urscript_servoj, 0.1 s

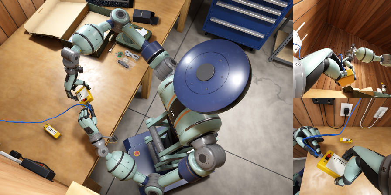R joints 126 65 -115 104 -67 73 -152, 483 -288 150, -42 20 -88, 89 25 -37, 60, tips 14 9 124, 23 84 125, 6 84 125, -10 43 56. L joints 37 5 -44 95 123 -28 -44, 470 -192 172, -21 -97 -12, -48 21 -85, 0, tips 18 -38 124, 16 -55 125, 7 -45 63, -10 -43 55. Torso joints 335. Camera 406 316 1142, -20 -42 -88, -94 35 4
servoj([2.1957, 1.1328, -2.0150, 1.8141, -1.1638, 1.2751, -2.6463]) # right
rq_move(95) # right
set_thumb([0.014, 0.009, 0.124]) # right
set_index([0.023, 0.084, 0.125]) # right
set_middle([0.006, 0.084, 0.125]) # right
set_ring([-0.010, 0.043, 0.056]) # right
servoj([0.6482, 0.0832, -0.7666, 1.6655, 2.1418, -0.4837, -0.7639]) # left
rq_move(255) # left
set_thumb([0.018, -0.038, 0.124]) # left
set_index([0.016, -0.055, 0.125]) # left
set_middle([0.007, -0.045, 0.063]) # left
set_ring([-0.010, -0.043, 0.055]) # left
set_torso([0.335])

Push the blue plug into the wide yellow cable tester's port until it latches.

servoj([2.1962, 1.1321, -2.0136, 1.8155, -1.1607, 1.2742, -2.6452]) # right
rq_move(135) # right
set_thumb([0.018, 0.041, 0.119]) # right
set_index([0.022, 0.067, 0.123]) # right
set_middle([0.007, 0.069, 0.121]) # right
servoj([0.6479, 0.0809, -0.7685, 1.6634, 2.1400, -0.4825, -0.7654]) # left
set_thumb([0.020, -0.065, 0.112]) # left
set_index([0.022, -0.028, 0.111]) # left
set_middle([0.006, -0.045, 0.063]) # left
